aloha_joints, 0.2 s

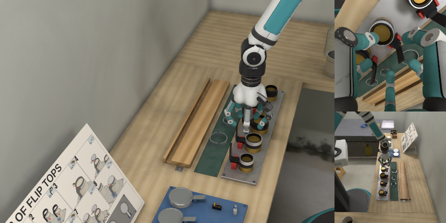R joints 5 33 121 0 26 24, 501 -34 914, 1 0 -100, 88 -48 1, 68, tips 0 -42 147, 40 -13 147, 25 34 146, -24 34 146, -40 -13 147. Torso joints 769. Camera 690 1138 1834, 4 -80 -60, -100 -2 -4
[0.081, 0.576, 2.104, 0.007, 0.453, 0.415, 0.43, 0.000, -0.042, 0.147, 0.040, -0.013, 0.147, 0.025, 0.034, 0.146, -0.024, 0.034, 0.146, -0.040, -0.013, 0.147, 0.769]

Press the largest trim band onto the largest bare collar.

[0.103, 0.616, 2.016, 0.002, 0.502, 0.554, 0.43, 0.000, -0.042, 0.147, 0.040, -0.014, 0.147, 0.025, 0.035, 0.147, -0.024, 0.034, 0.147, -0.040, -0.013, 0.147, 0.769]
